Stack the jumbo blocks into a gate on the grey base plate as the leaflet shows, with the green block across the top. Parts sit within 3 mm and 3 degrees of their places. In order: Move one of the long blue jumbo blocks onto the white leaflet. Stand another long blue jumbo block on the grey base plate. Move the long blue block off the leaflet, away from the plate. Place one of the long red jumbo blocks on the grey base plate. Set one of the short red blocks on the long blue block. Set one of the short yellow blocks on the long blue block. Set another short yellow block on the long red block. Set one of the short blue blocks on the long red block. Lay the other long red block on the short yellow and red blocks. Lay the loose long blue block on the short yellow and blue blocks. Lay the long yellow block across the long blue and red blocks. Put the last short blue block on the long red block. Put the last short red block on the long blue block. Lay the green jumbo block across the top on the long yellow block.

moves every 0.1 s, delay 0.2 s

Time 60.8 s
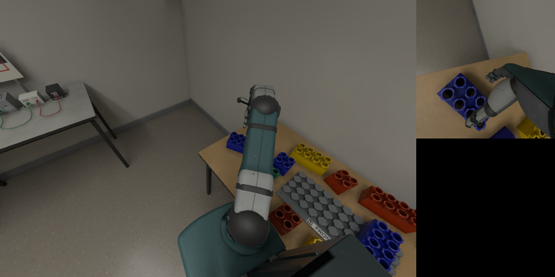C549 R560669424479585451531553579096t516488623i521606624m504607625e545576345

R524502453504510499500
R525503451504511499500
R525504451504512499500
R525504452504513499500
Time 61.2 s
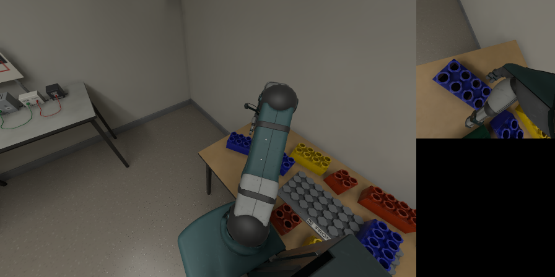C549 R568668407475588459542548577096t516488623i521606624m504607625e548561334

R525503452504513499500
R526503451504513499500
R526504451504513498500
R526504451504514498500
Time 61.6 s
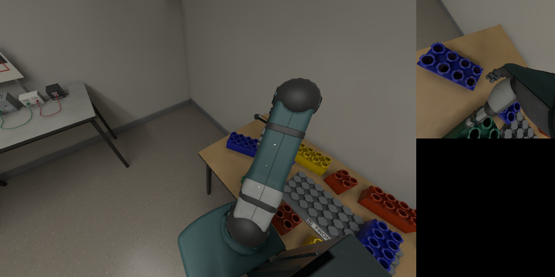C549 R578670388469590470556543571096t516488623i521606624m504607625e551551322

R526504451504515498500
R526504450503515498500
R526504450503516498500
R526503450504516498500
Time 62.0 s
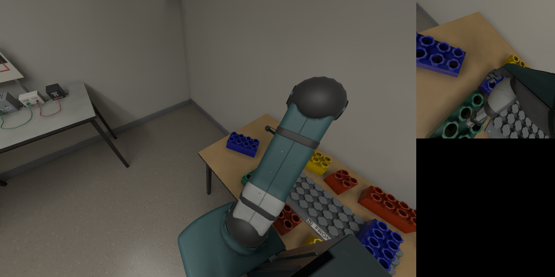C549 R588671368467593483571537560096t516488623i521606624m504607625e554545311

R526503450504517497500
R526504449503517497500
R526504450503517497500
R526504451503517497500
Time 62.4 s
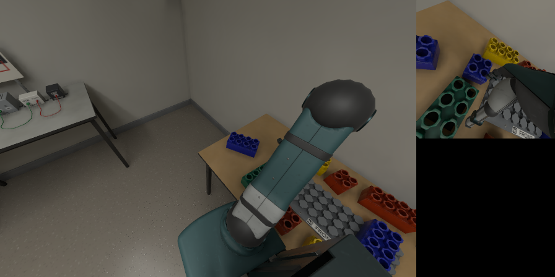C549 R598673348467594496585531544096t516488623i521606624m504607625e556542301

R525504452503517497500
R523504455503516497500
R521503459502514497500
R516502467501511498500
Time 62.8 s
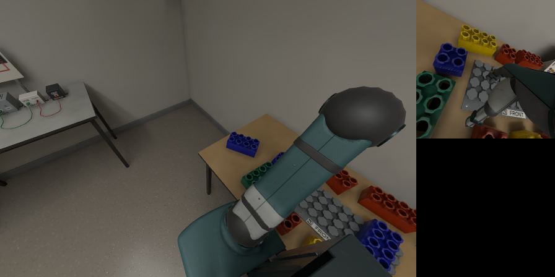C549 R607674332471595507593526525096t516488623i521606624m504607625e560540293

R512502476501508498500
R508501486
hold
R501500498500500500500
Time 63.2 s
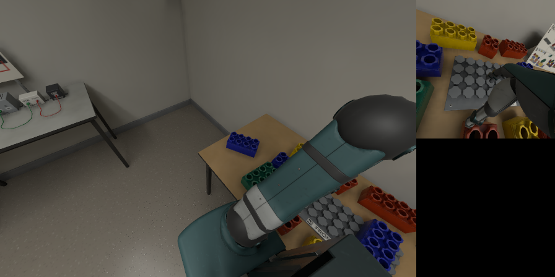C549 R614676317477596516597522507096t516488623i521606624m504607625e562540288

hold
hold
hold
B497500494
B490500484
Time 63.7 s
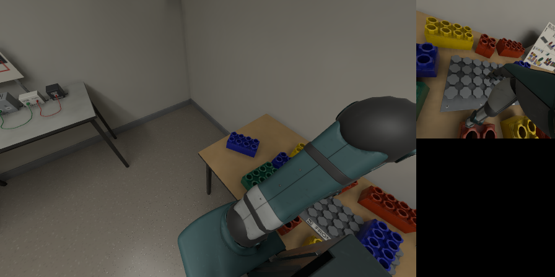C549 R615676315478596516597522506096t516488623i521606624m504607625e563541287

B482500471
R501500498 B475501460
B469501448
B463502440
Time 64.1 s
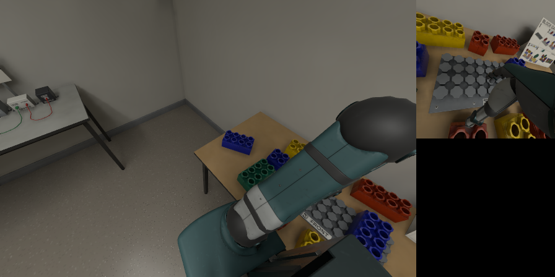C549 R615676315478596516597522506096t516488623i521606624m504607625e562541289

B458503432
R501500499 B454503426
R500500499500501500500 B451503423
B450504420
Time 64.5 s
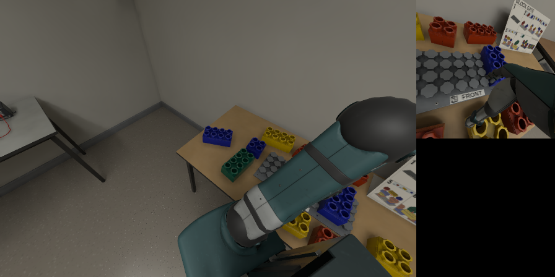C549 R615676315478596516597522506096t516488623i521606624m504607625e561541290

R500499499 B450504418
R500499500500500500500 B450504421
B452503425
B455503429
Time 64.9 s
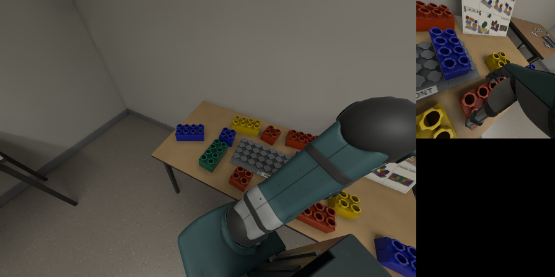C549 R616676315477596516597522505096t516488623i521606624m504607625e561541290

B459503435
B464502443
B471502454
R499500501 B478501464
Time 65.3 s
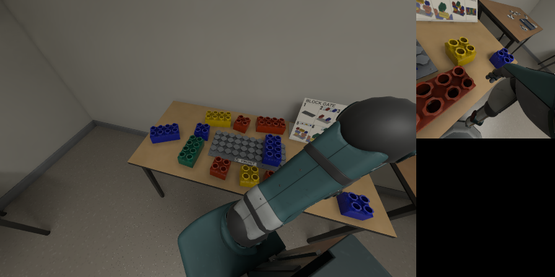C549 R615676315477596516597522505096t516488623i521606624m504607625e561541290

B484501475
B491501487
R500500500 B501501494
B515501494
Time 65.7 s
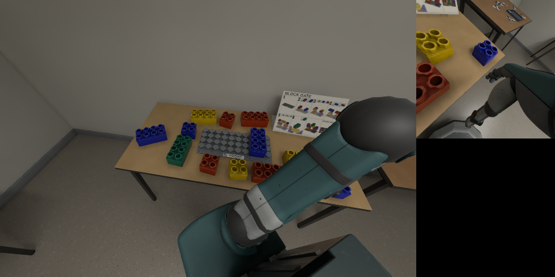C549 R615676315477596516597522505096t516488623i521606624m504607625e562541288

B529500487
B541500478
B552499473
B559499470
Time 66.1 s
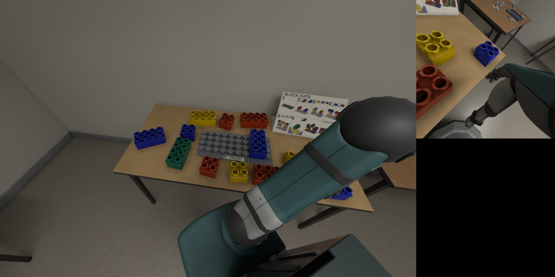C549 R615676315477596516597522505096t516488623i521606624m504607625e563541286

B564498469
B564498470
B561498472
B554499475
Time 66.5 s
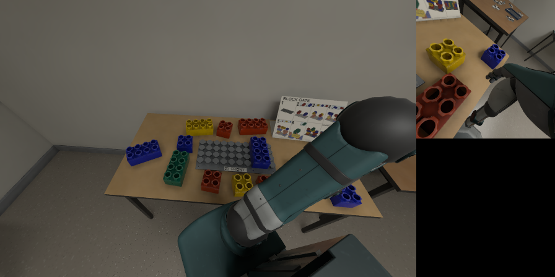C549 R615676315477596516597522505096t516488623i521606624m504607625e564541284

B545499479
B533499484
B519499491
R500500499
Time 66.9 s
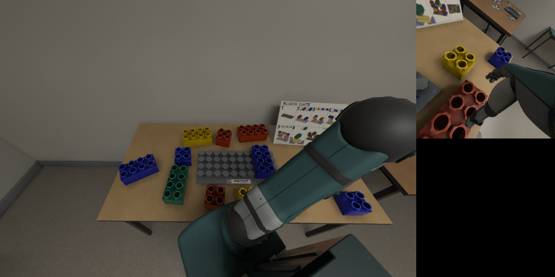C549 R616676315478596516597522505096t516488623i521606624m504607625e564541285

hold
hold
hold
hold
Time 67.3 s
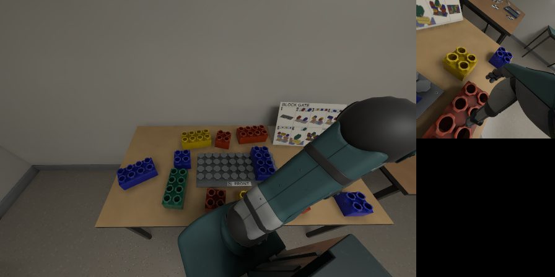C549 R615676315477596516597522505096t516488623i521606624m504607625e563541287

hold
B500500500
hold
hold
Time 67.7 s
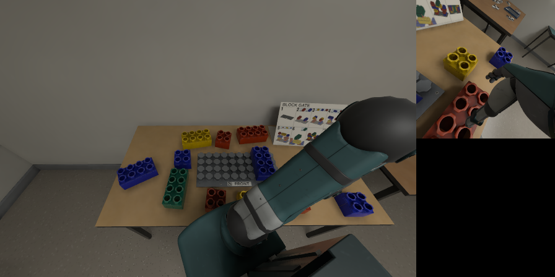C549 R615676315477596516597522505096t516488623i521606624m504607625e563541287

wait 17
R500511500
R499523501
R500534501
R500539501
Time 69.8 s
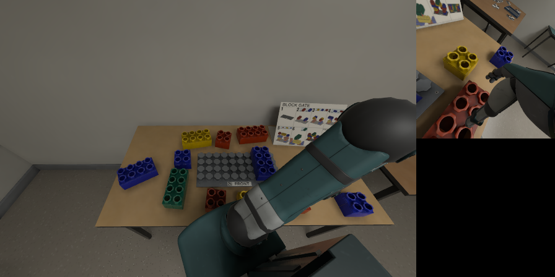C549 R615679315477596516597522505096t516488623i521606624m504607625e565541288

R500535500
R500527500
R500515499
hold
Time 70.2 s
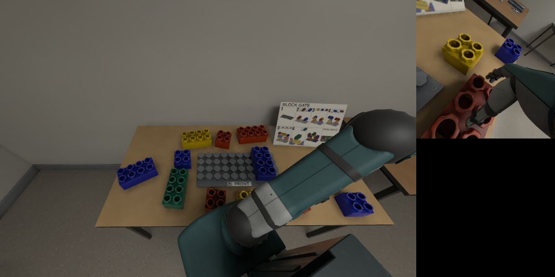C549 R615693316477596516597522505096t516488623i521606624m504607625e577551293

hold
hold
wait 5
Rt499511502i500490502m500495500
hold
